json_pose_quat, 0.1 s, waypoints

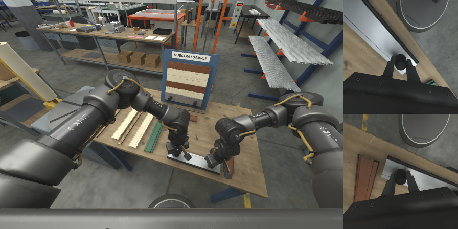R 333 -218 40, 0 0 -100, -31 95 0, 28. L 395 -28 40, 0 0 -100, -32 95 0, 29. Base. Head 0 49. Camera 128 0 678, 66 0 -75, 0 -100 0
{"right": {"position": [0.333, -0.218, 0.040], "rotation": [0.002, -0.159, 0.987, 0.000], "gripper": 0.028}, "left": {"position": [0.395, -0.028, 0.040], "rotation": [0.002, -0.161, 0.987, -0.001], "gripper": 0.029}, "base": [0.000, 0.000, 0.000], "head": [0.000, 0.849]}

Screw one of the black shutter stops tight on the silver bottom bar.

{"right": {"position": [0.334, -0.219, 0.039], "rotation": [0.002, -0.168, 0.986, 0.000], "gripper": 0.040}, "left": {"position": [0.395, -0.028, 0.039], "rotation": [0.002, -0.168, 0.986, -0.001], "gripper": 0.040}, "head": [-0.009, 0.856]}
